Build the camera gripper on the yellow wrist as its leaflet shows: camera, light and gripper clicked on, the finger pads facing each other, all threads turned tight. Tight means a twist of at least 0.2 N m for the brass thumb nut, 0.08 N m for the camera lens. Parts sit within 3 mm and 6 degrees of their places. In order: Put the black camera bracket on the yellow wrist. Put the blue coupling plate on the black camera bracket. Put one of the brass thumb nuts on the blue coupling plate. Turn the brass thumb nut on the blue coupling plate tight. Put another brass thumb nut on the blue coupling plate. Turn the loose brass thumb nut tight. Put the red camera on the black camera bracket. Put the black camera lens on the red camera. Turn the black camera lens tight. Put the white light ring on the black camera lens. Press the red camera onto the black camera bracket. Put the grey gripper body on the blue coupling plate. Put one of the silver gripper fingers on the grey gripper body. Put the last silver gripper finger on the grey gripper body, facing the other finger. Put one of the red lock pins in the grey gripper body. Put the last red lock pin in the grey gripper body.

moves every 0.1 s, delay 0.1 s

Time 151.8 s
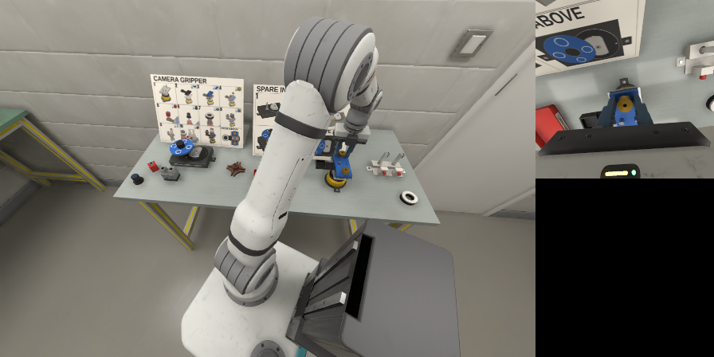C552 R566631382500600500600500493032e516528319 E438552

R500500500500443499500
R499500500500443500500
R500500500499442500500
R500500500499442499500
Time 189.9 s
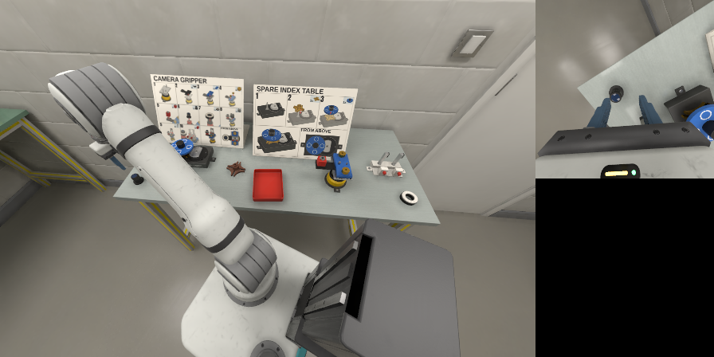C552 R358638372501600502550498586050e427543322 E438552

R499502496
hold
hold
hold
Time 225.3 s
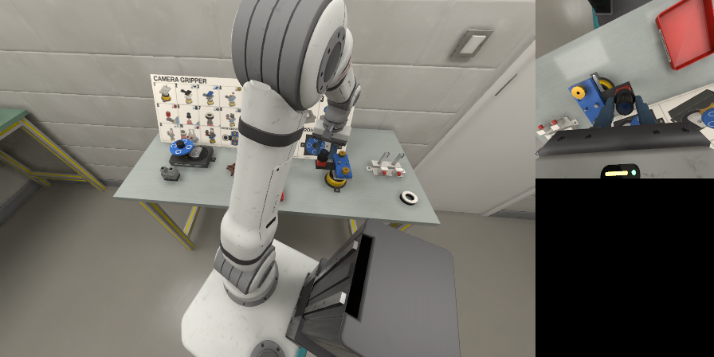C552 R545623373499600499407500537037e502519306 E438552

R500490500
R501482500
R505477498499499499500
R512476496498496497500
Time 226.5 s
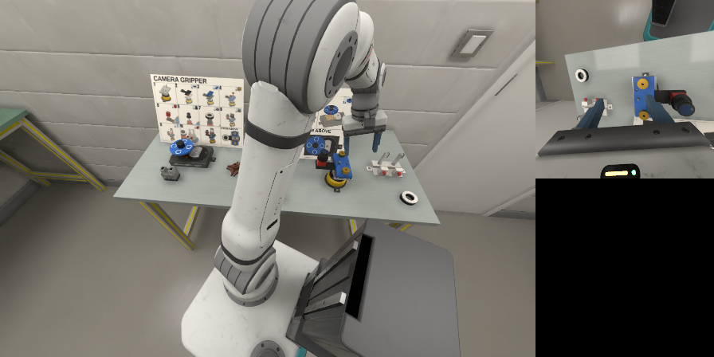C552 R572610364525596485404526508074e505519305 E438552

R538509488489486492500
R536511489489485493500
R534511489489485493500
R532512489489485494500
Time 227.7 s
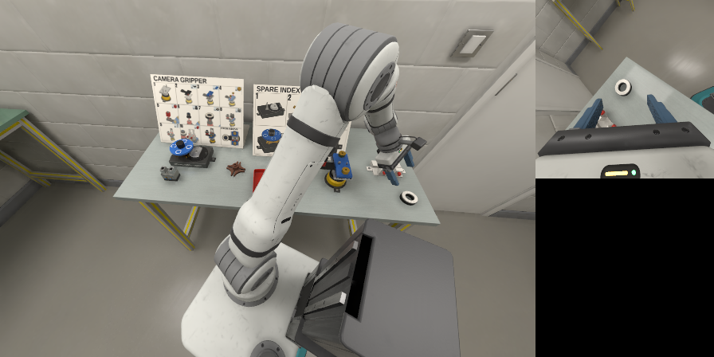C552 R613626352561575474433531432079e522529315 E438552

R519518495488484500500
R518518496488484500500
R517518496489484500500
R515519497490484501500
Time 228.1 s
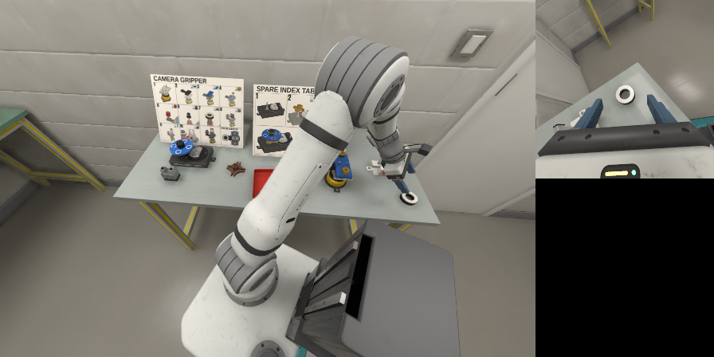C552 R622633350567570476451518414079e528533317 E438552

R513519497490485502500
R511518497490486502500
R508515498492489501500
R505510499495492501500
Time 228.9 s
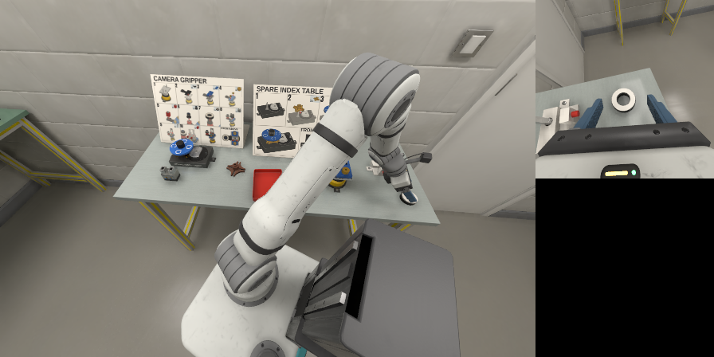C552 R628643349571568482475500403079e536538319 E438552

hold
hold
R505507500
R510514500
R512518500
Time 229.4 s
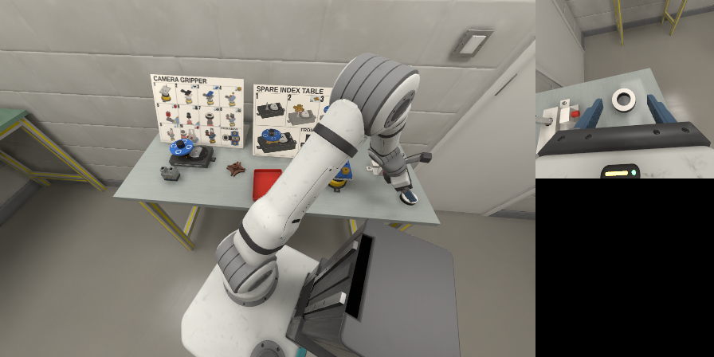C552 R629644349571568482475500403079e537539319 E438552

R510516499
R507514499
R506513499
R505512499
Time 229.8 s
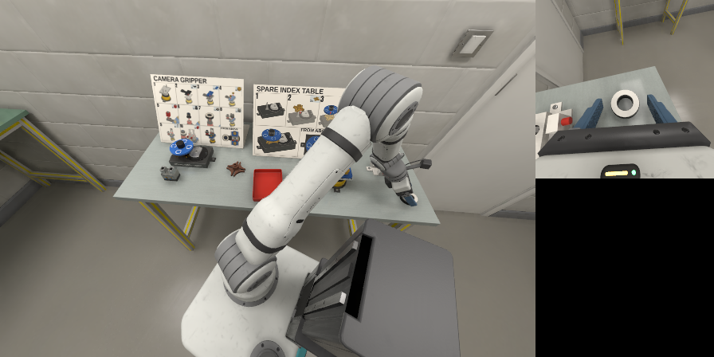C552 R633651349571568482475500403079e542544321 E438552

R504510498
R502506499
hold
hold
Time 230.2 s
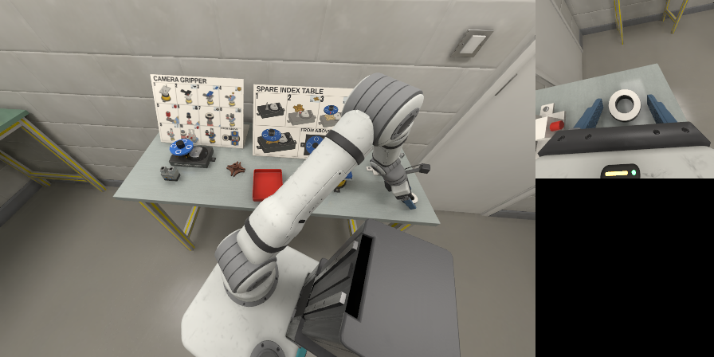C552 R635655348571568482475500403079e544546322 E438552

R500500500500500500460
R500500500500500500460
R500500500500500500460
R500500500500500500460
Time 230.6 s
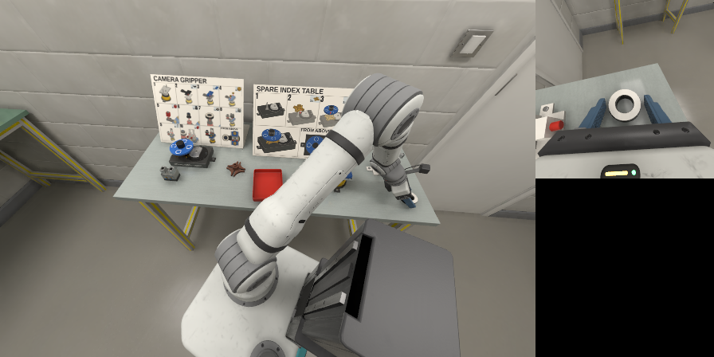C552 R635655348571568482475500403064e544546322 E438552

R500500500500500500460
R500500500500500500490
R500500500500500500490
R500500500500500500490
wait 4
R499489502
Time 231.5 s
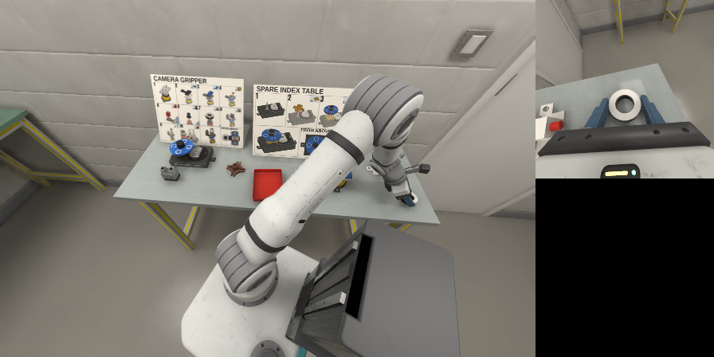C552 R635655348571568482475500403056e544546322 E438552

R497478504501499500500
R492470511501497499500
R486469518501495498500
R479465525501494498500
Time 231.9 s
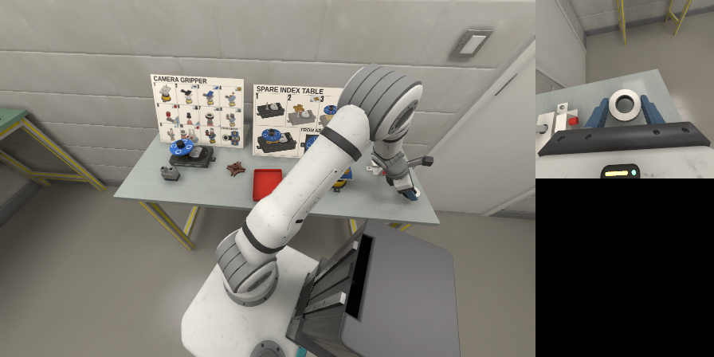C552 R633646352572568484478501402056e540542321 E438552

R475462528502493497500
R472461528502493497500
R470462527502492498500
R467462526502492498500
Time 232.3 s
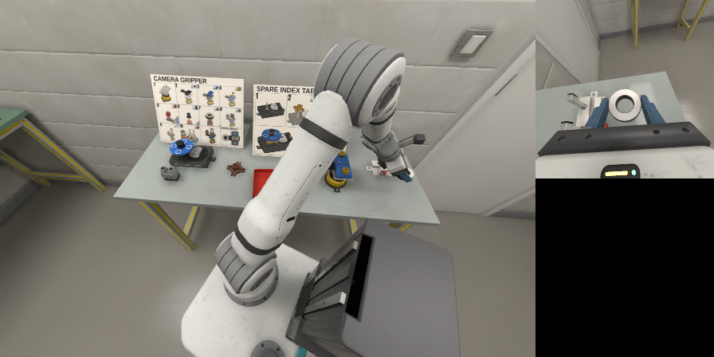C552 R622631363575565493488504401056e528533319 E438552

R466462524503492497500
R463465522502492498500
R460467521502491499500
R456471518501490499500
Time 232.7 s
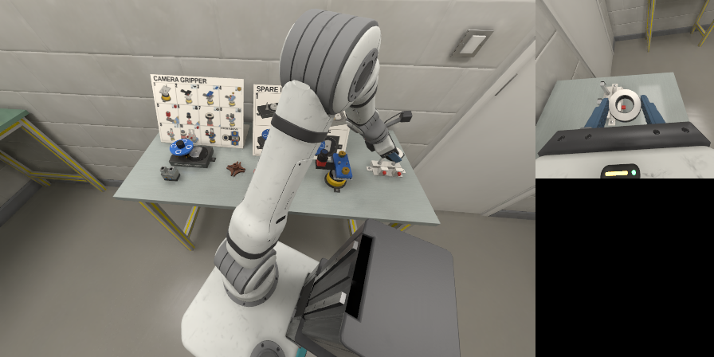C552 R607616372578563505500507400056e515525314 E438552

R453476515501490499500
R450481512500490500500
R447486509499489501500
R445493505498489502500
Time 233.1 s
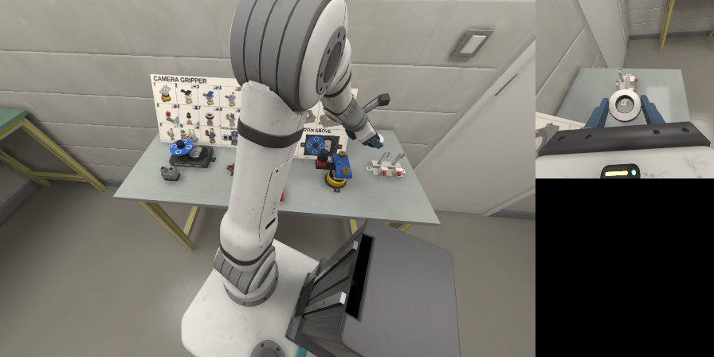C552 R589607377577562515513508401056e502519305 E438552

R444499501497488502500
R444503498496488502500
R445506494495488503500
R448508491495489503500
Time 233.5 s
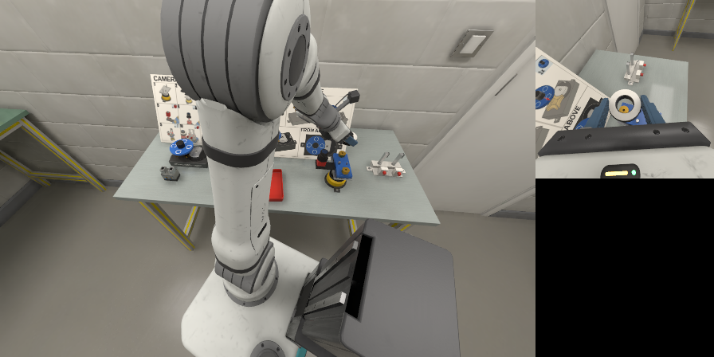C552 R563606377572565526531504405056e491515295 E438552

R454511490496490502500
R469515492497493502500
R485518496498496501500
R496513499
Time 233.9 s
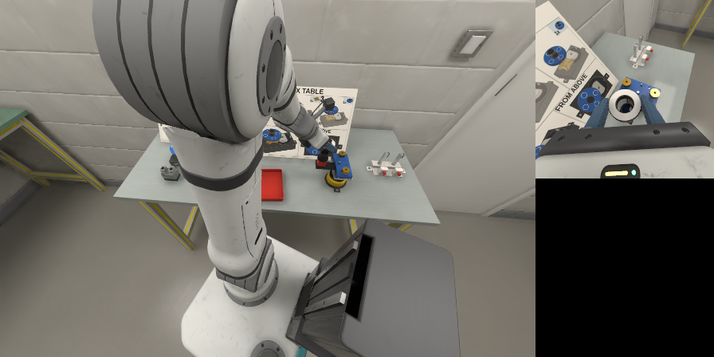C552 R547611374567568531542500409056e486514286 E438552

hold
R500500499500500501500
hold
hold
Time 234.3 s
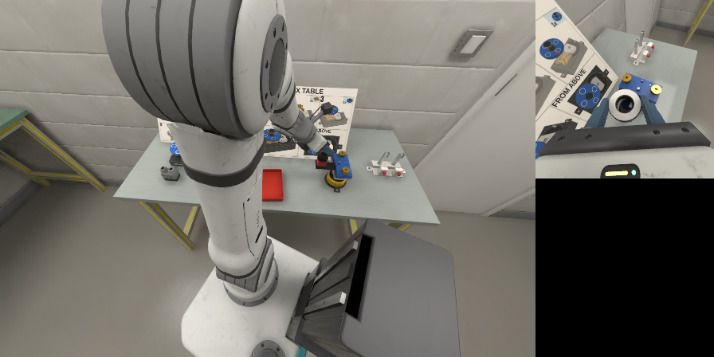C552 R547613373566569531543500410056e486514287 E438552

hold
hold
R502503500
R504506500
R504505500
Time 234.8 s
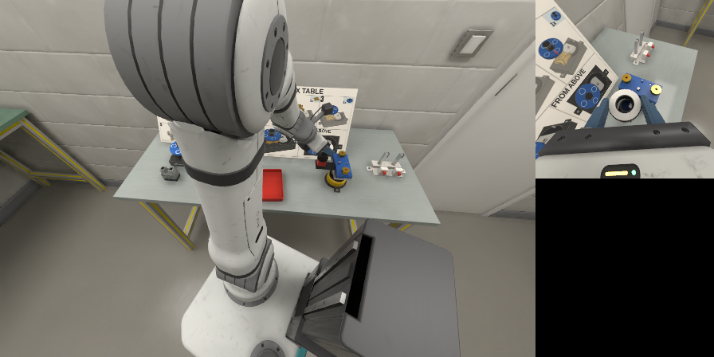C552 R547614373566569531543500410056e486514288 E438552

hold
hold
hold
hold
hold
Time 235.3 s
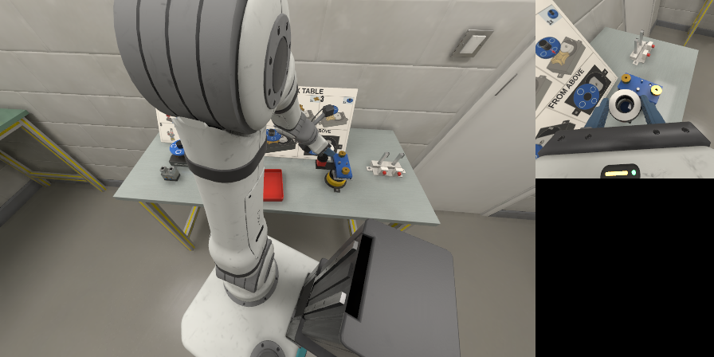C552 R548615373566569531543500410056e487514289 E438552

hold
R500500499
R499501499
R499502499
R500503500
R500504500
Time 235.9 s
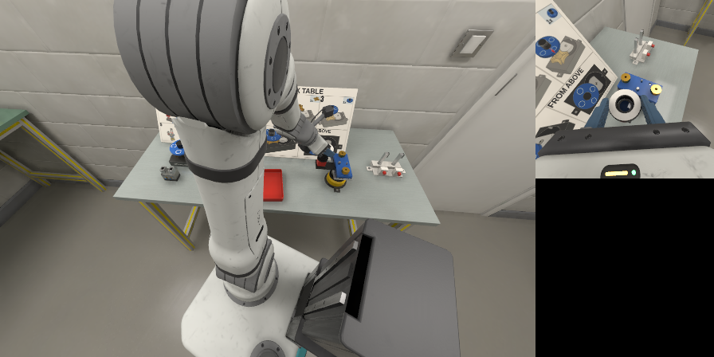C552 R548615373566568531543500410056e487514289 E438552

R500504500
hold
hold
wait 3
R500506500
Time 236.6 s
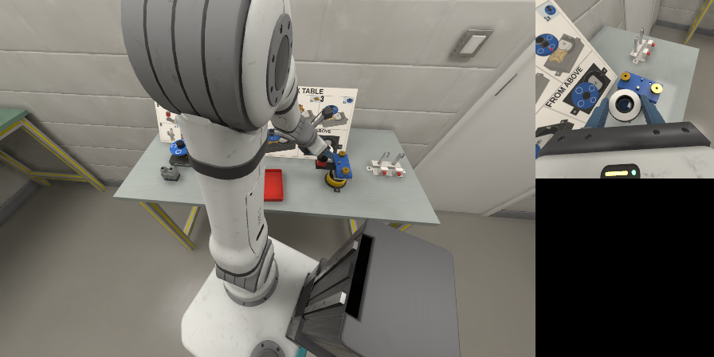C552 R548617373566568531543500410056e487514290 E438552

R500512500
R500514500
R500513500
R499511499
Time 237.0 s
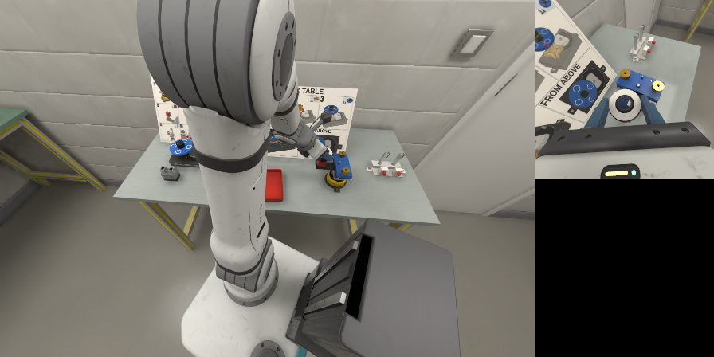C552 R548620373566568531543500410056e488515293 E438552

R500509500499500500500
R499508499
R500510500
R500511500
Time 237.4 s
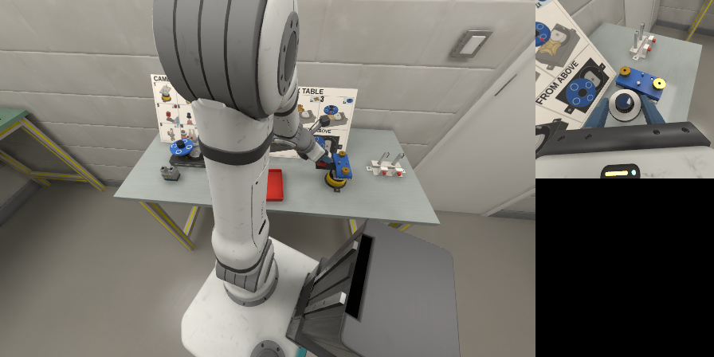C552 R548623373567567532543500410056e489515296 E438552

R500509499
hold
hold
hold
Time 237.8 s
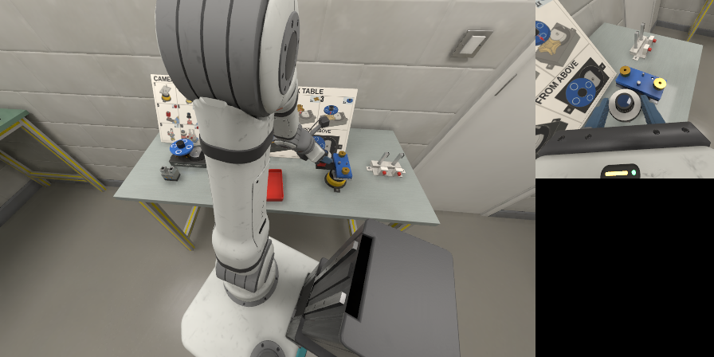C552 R548623374567567532543500410056e490515296 E438552

R500503499
R500498499
hold
R500497499
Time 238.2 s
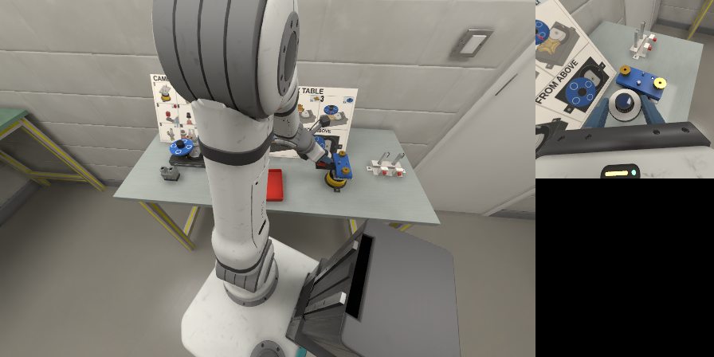C552 R548623373566568531543500410056e489515295 E438552

hold
hold
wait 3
R500501499
R500502499500500500514
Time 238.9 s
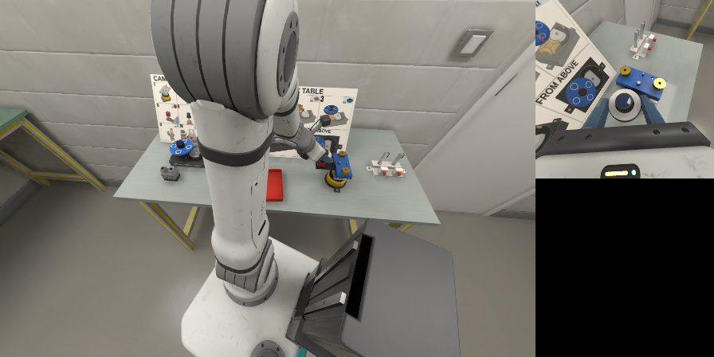C552 R548623373566569531543500410056e489515295 E438552

hold
hold
hold
R499499500
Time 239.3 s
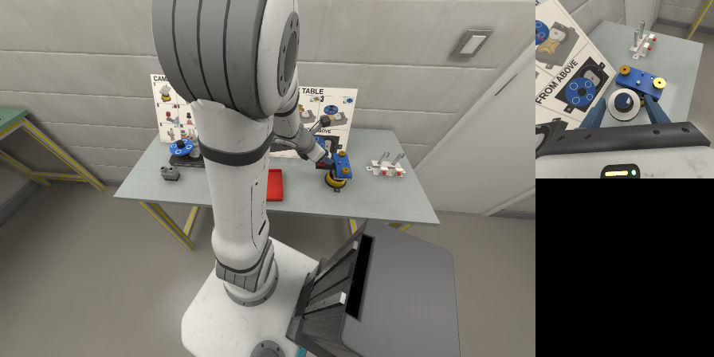C552 R548623373566569531543500410070e489515295 E438552

R497492499
R494484498
R491477497500501500500
R490476497500502499500
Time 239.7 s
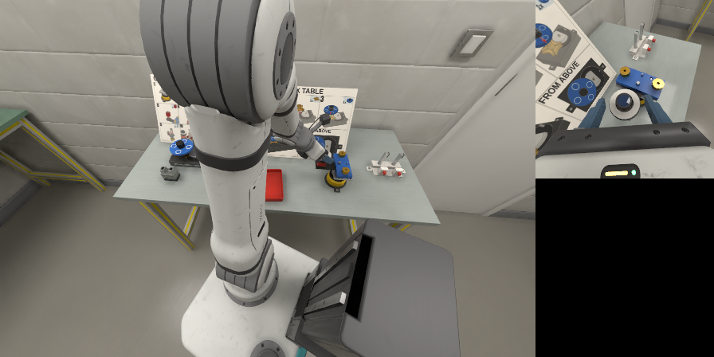C552 R547621373566569531543500410070e488515292 E438552

R492481501501506498500
R494488505503510497500
R494494509504514496500
R493497510504516494500
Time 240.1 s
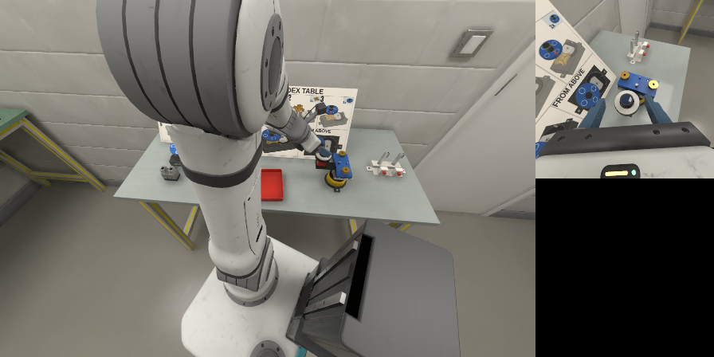C552 R543612372570567527536501407070e486514288 E438552

R492502509504517492500
R490508507503516491500
R487515504501515489500
R485521501499514488500
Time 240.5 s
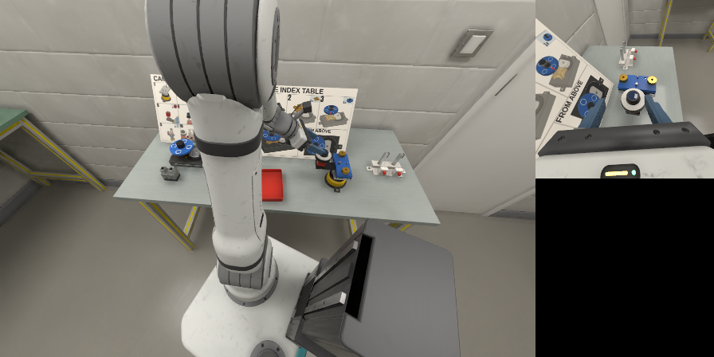C552 R540612376579559515516504401070e486516301 E438552

R483526498498512486500
R483528495497510485474
R486527494497507485500
R492524494498505486500
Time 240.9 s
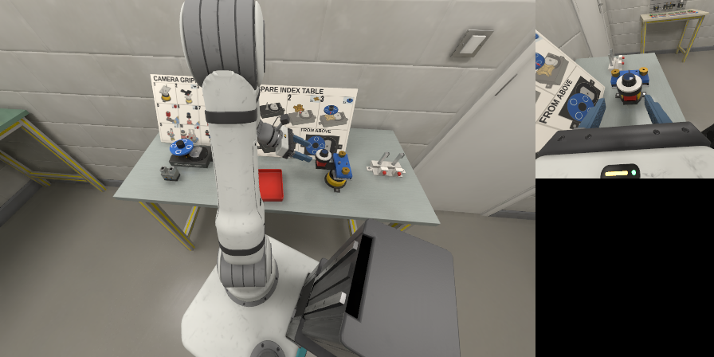C552 R533622375591541497496501400070e482524323 E438552

R504516495499503490500
R513510497
R512504498
hold
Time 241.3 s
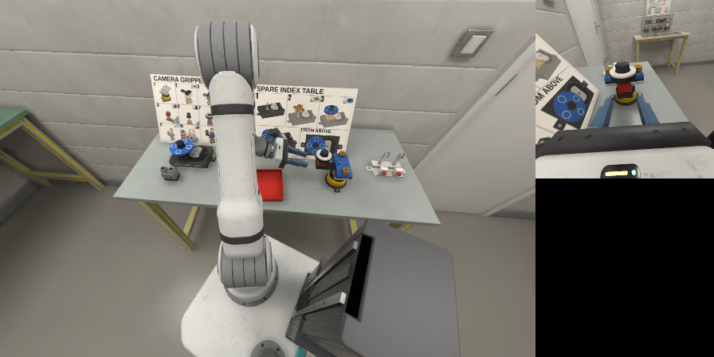C552 R533630374596527492491501400044e481532337 E438552

hold
hold
hold
R508499500500499500500
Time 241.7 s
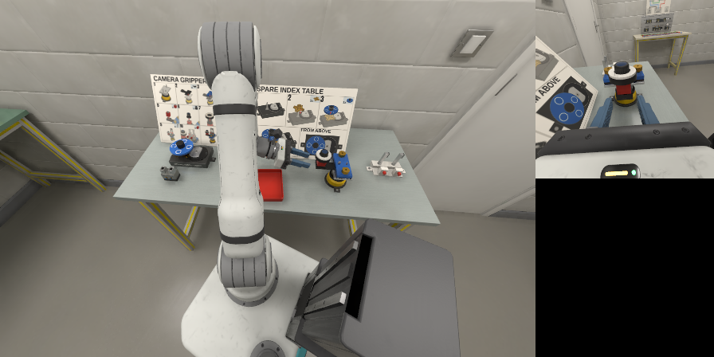C552 R534630373596527492491500400044e481532337 E438552

R516498499
R518498498
R514499499
R511499500
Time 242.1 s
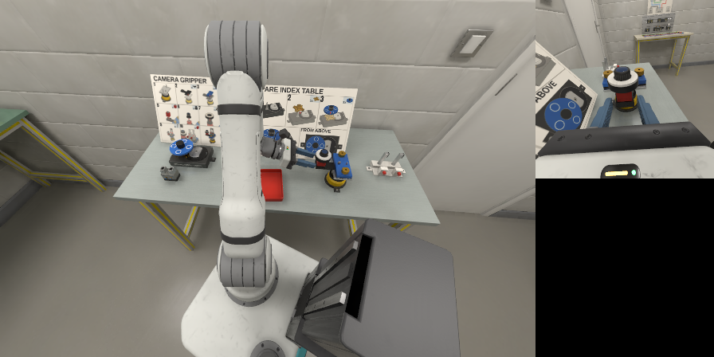C552 R540629373596527492492500400044e484531336 E438552

R511500499
R511500499
R509500499
R505499499
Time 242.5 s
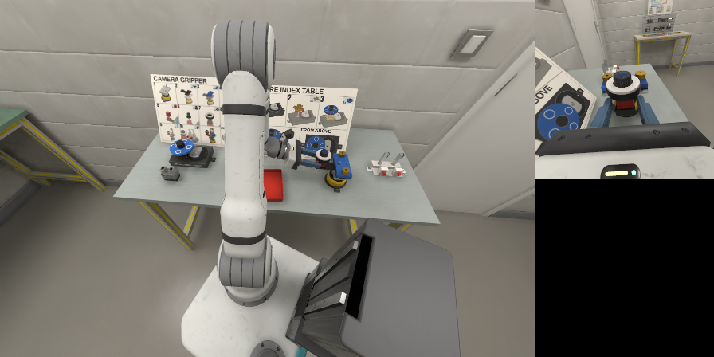C552 R544629373596527492492500400044e487531336 E438552

R502499499
hold
R500500500500500500460
R500500500500500500460
R500500500500500500460
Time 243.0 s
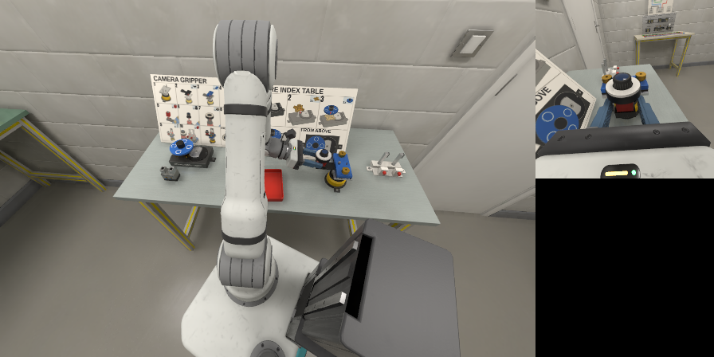C552 R546629373596527492492500400044e488531336 E438552

R500500500500500500465
R500500500
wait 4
R500502500
R500505500
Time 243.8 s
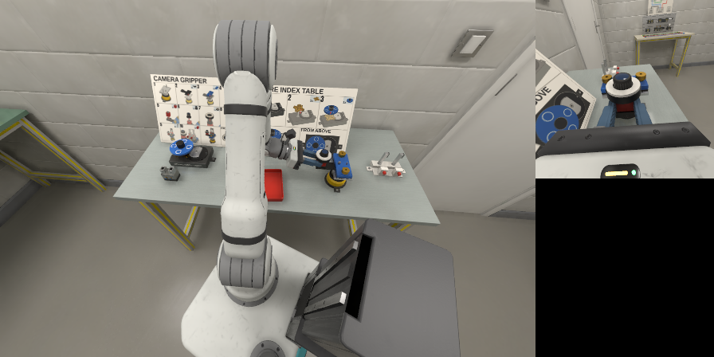C552 R546629373596527492492500400029e488531336 E438552

R500507500
R500510500
hold
hold
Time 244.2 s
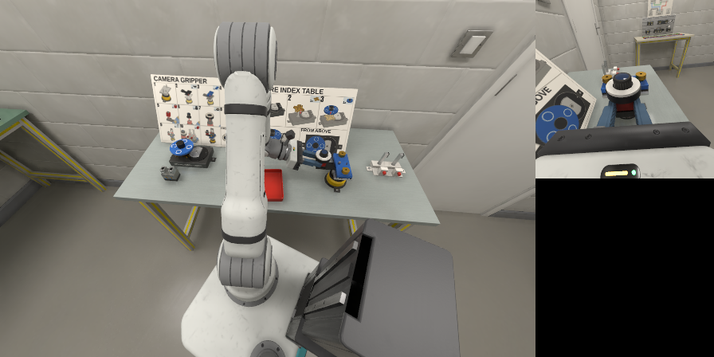C552 R546630373597525493492501400029e488532338 E438552

hold
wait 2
R501504500
R501500500
R500499500
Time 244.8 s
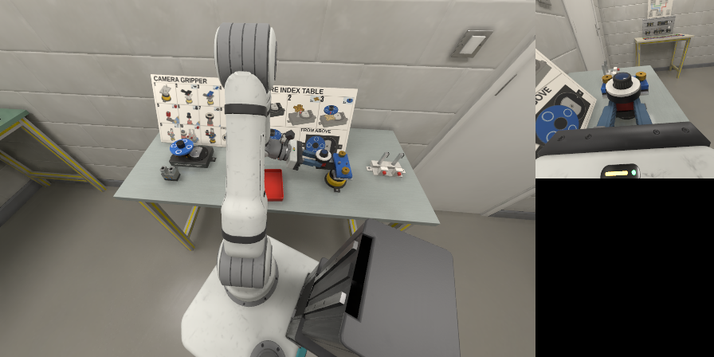C552 R546630373597525492492501400029e488532337 E438552

R500498500
hold
hold
hold
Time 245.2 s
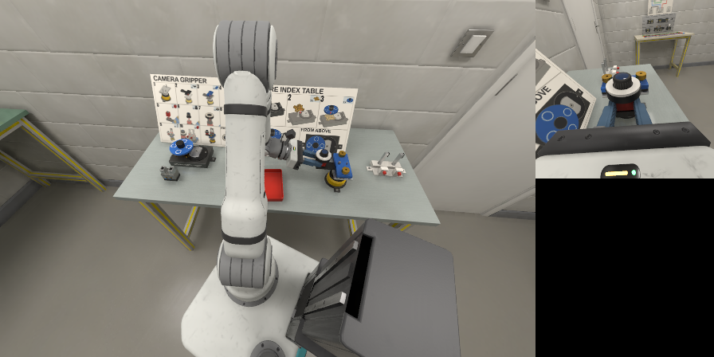C552 R546630373596527492492501400029e488531336 E438552

hold
hold
R500500500
R500501500500500500515
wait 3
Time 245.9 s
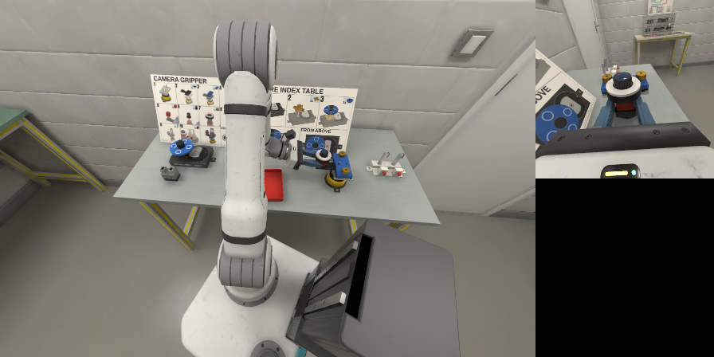C552 R546630373596527492492501400040e488531336 E438552

R499501500
R491501501
R482500502
R475500502
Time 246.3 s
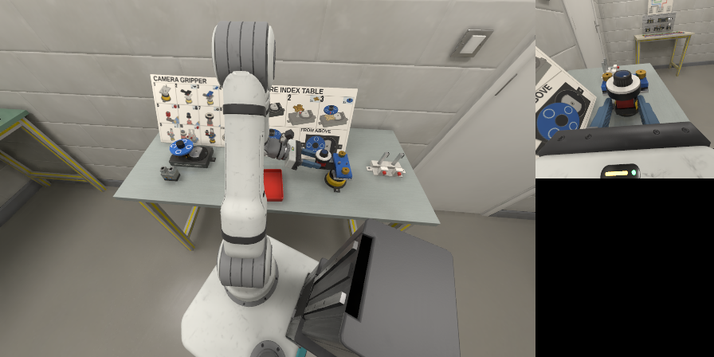C552 R543630373596527492492501400044e487532337 E438552

R471500504500499500500
R469501508500497501500
R467502512500495502534
R464503517499491504500
